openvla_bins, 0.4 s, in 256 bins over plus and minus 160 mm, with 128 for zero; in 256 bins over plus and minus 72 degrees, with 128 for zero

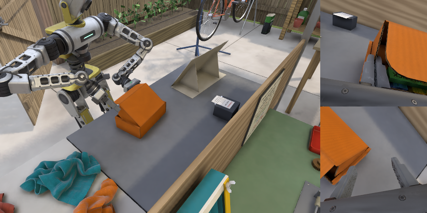R -207 6 1018, 70 63 33, 30 16 -94, 67. L -90 -83 1282, 85 43 -31, -51 52 -68, 2. Base. Camera 1659, 0 -77 -64

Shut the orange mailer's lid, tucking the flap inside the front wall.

157 77 150 127 84 146 180 128 128 128 128 128 128 0 128 128 128
